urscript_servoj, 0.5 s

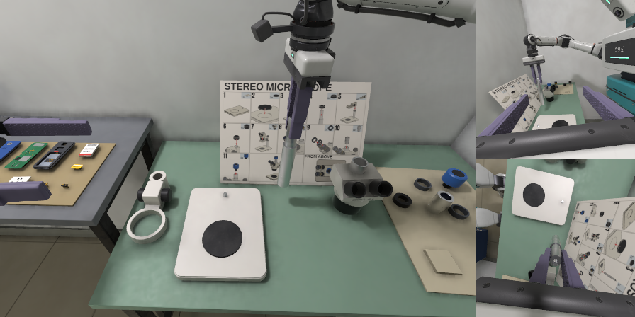R joints 117 31 -111 75 -66 91 -43, 540 -207 966, -1 -1 -100, 99 -12 -1, 24. L joints 34 47 -10 90 -45 89 -62, 443 188 1033, -7 -100 -7, -100 7 1, 128. Torso joints 269. Base. Camera 153 -15 1245, 74 -13 -66, -18 -98 0
servoj([2.0474, 0.5341, -1.9336, 1.3010, -1.1532, 1.5924, -0.7539]) # right
rq_move(207) # right
servoj([0.6006, 0.8148, -0.1681, 1.5686, -0.7806, 1.5498, -1.0804]) # left
rq_move(0) # left
set_torso([0.269])
set_base([0.000, 0.000, 0.0000])

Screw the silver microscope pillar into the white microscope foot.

servoj([1.9673, 0.2450, -1.8796, 1.1020, -1.1362, 1.5720, -0.9793]) # right
rq_move(254) # right
servoj([0.5977, 0.8155, -0.1664, 1.5703, -0.7797, 1.5494, -1.0818]) # left
set_base([0.000, 0.000, -0.0001])
